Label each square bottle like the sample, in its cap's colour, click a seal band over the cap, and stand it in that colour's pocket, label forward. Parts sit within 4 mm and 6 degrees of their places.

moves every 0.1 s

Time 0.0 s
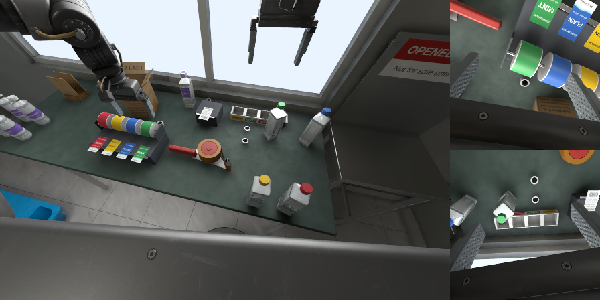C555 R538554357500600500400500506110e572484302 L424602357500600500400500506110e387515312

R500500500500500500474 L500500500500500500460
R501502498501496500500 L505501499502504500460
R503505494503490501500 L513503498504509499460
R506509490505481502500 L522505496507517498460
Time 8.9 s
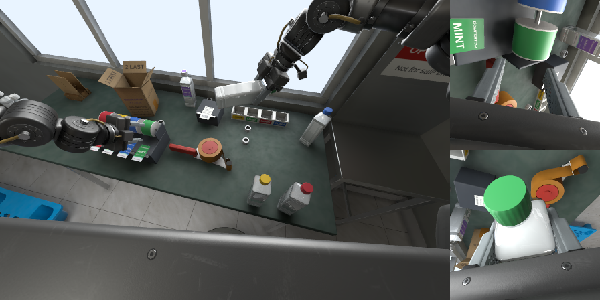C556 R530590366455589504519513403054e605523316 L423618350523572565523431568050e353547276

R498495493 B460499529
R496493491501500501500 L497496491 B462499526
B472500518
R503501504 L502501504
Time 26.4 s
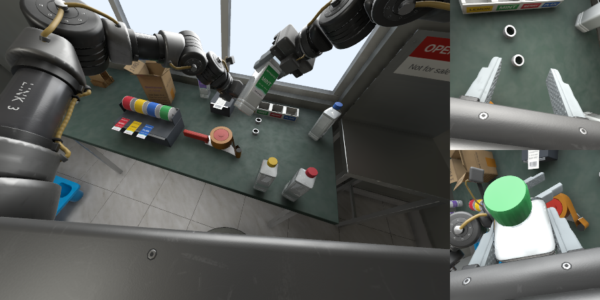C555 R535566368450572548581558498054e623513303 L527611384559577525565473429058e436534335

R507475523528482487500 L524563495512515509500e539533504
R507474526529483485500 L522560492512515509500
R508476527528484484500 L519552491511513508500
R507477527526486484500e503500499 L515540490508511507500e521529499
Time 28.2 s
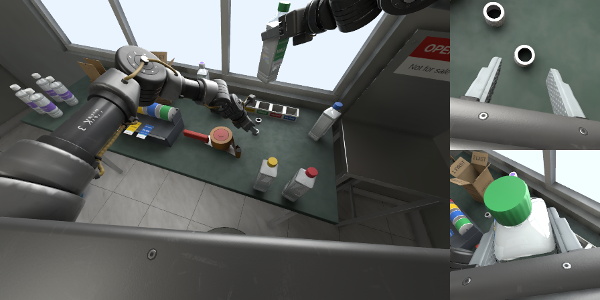C555 R540549388452550572583501555054e624510301 L539643380553581526544500410058e455553336

R500498498500500499500
hold
hold
L505506502
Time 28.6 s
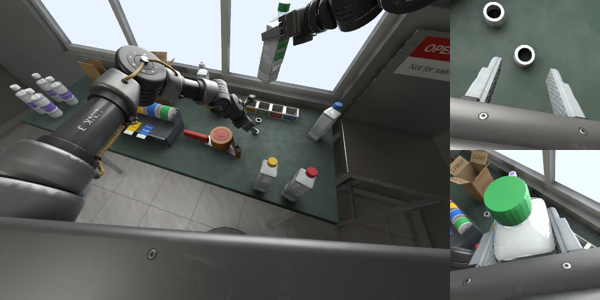C555 R540549388452550572583500555054e624510301 L539643380553581526544500410058e456553336

L509513504
L512517505499501500500
L511517506
L511516505e512523494
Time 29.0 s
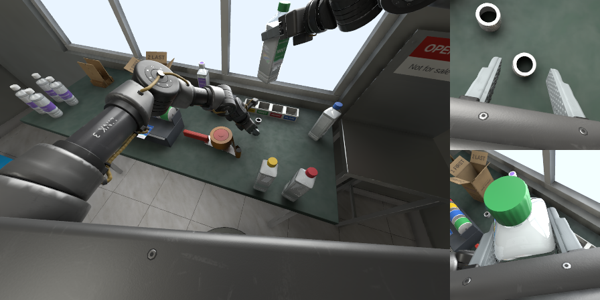C555 R540549388452550572583500555054e624510301 L544650382553581525543499410058e462559334

R499498499 L510515504
L509514504
L508512504
L505507502
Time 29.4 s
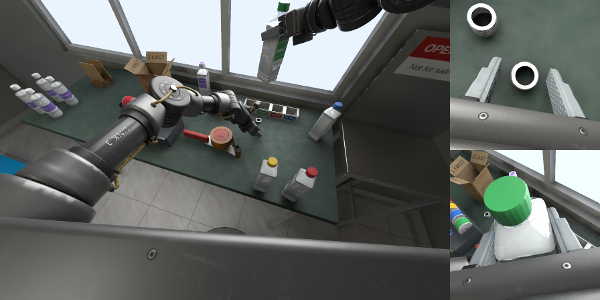C555 R540549388452550572583500555054e624510301 L547655384553581525543499410058e468567332

L502502500
hold
L499499499500500499460
L499499500500500499460
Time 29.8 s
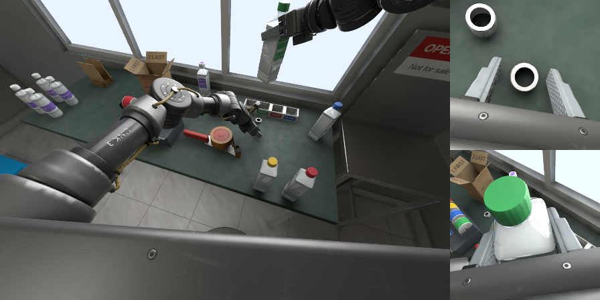C555 R540549388452550572583500555054e624510301 L547656384553581525544499410058e468568332

L500500499500500500460
L501499499501500500460
L500499499501500500460
hold
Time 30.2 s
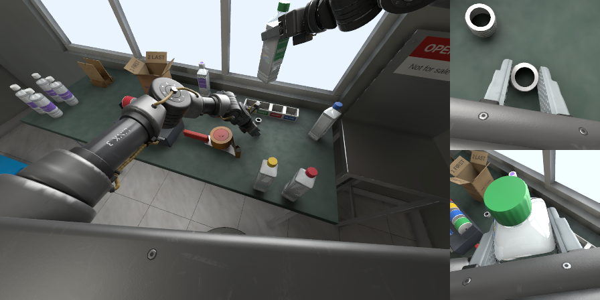C555 R540549388452550572583500555054e624510301 L548656384553581526543500410033e468568332

hold
hold
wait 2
R510498498 L499488500
R520499497 L495475500
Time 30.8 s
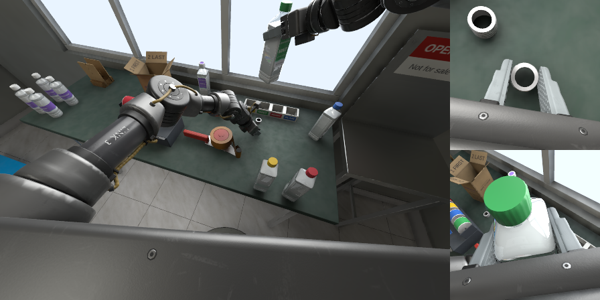C555 R543549388452550572583500555054e625510300 L547653384553580526544500410033e467567332

R532501494 L482464500500502501500
R534507490 L469459499499504501500
R511521489 L462451500499506500500
R481535491501500500500 L461445498499506500500
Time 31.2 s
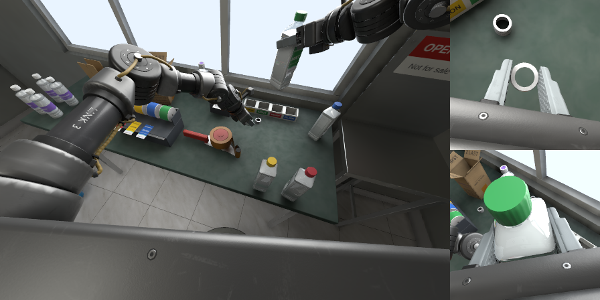C555 R550555385452550572583500555054e632515296 L535635385554581523538500408033e452552337

R462543495e484515523 L464442498499506500500
R461544497e479515526 L468440498499506500500
R468541497e480517524 L473438497499506501500
R477536497e483518520 L478437495500505501500
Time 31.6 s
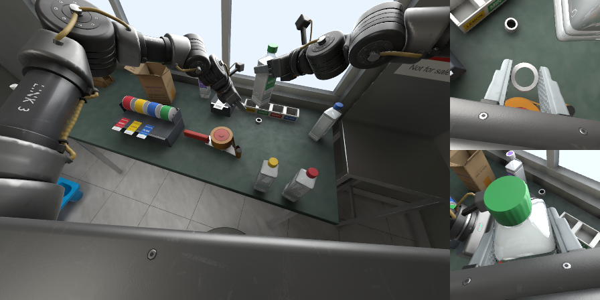C555 R537573384452549573584499555054e626522305 L523610383555581518531500405033e439533335

R485528498e487516515 L481435494500505500500
R489519499e491511510 L483434495500505500500
R493509499 L484433495499505500500
L488433494499506500500
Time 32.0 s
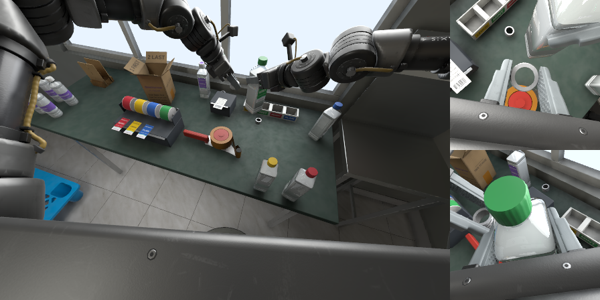C555 R532581384452549573583500555054e622527310 L516583382557581514525500403033e430516330

L494433494500506500500
L501435493500507501500
L512441493500508500500
L522454494500508500500
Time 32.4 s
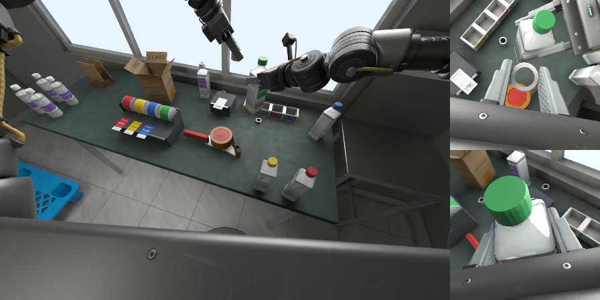C555 R532581384452549573583500555054e622527311 L517560379558581509516500401033e432502323

L526475496500507500500
L524492497500505500500
L515501499500503499500
hold
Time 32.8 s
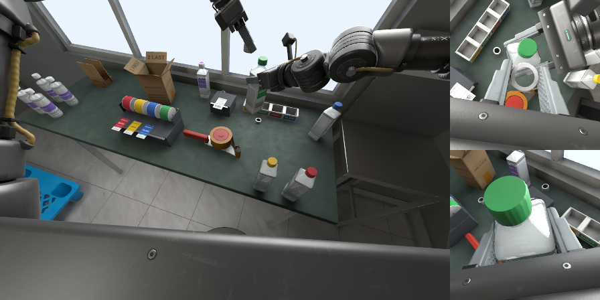C555 R532581384452550573583500555054e622527310 L526554378558581504508500400033e442500322

L499500499
hold
R500498499
R501498499500500501500
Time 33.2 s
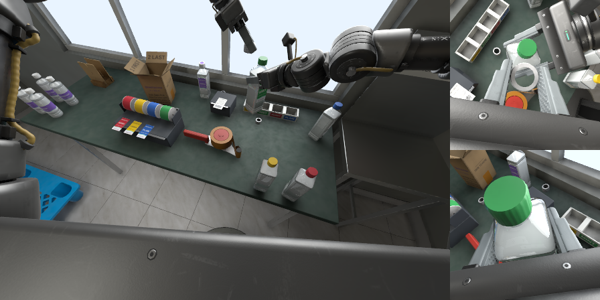C555 R532581384452550573583500555054e622527310 L526554378559581504508500400033e442501323

L502500500
R500499499 L510501500
L520503500
L526504500
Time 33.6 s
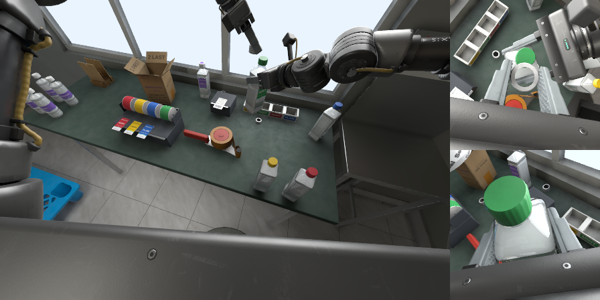C555 R532581384452549573583500555054e623528310 L532555379558581504508499400033e446501323

L527505501501500500500
L518507501
L509509500
L501510500
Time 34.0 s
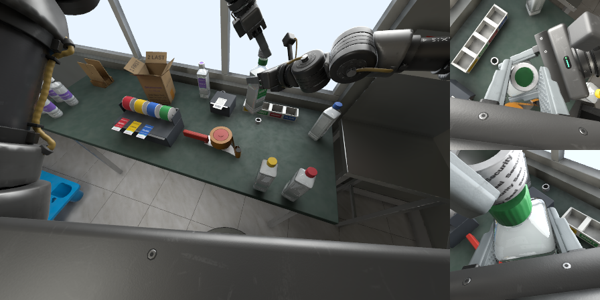C555 R532581384452549573583500555054e622528310 L538558379558581505508500400033e452504324

L499511499
L499513499
L500514499
L500514500
